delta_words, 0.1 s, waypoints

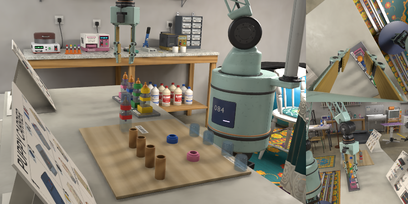R -130 220 1595, 0 100 0, 95 0 -30, 50. Base. Camera 418, 1 26 96, 100 -3 0

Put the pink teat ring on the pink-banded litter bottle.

R right 3 up 3 near 8 cw 1 open 3 B500500500
